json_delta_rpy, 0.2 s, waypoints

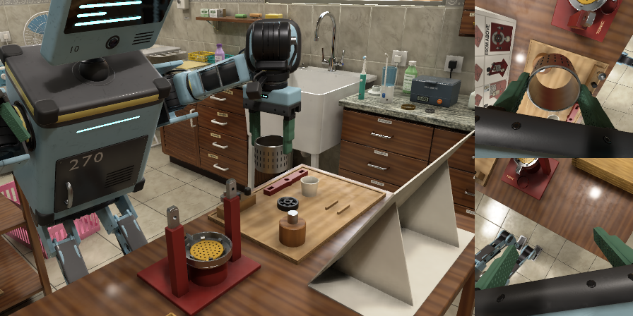R 371 -283 324, 30 30 -90, 70 -71 -1, 110. L 580 164 262, 0 0 -100, -99 -14 0, 69. Base. Camera 1143 -431 577, -69 61 -39, 67 74 -2

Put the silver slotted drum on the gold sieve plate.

{"right": {"position": {"x": -0.1, "y": -0.3, "z": -0.3}}, "left": {"position": {"x": -4.3, "y": -48.8, "z": 13.9}, "rotation": {"roll": -0.7, "pitch": 0.0, "yaw": -0.5}, "grip": 0.54}, "base": {"forward": -0.1, "left": -0.1, "turn_left": 0.0}}
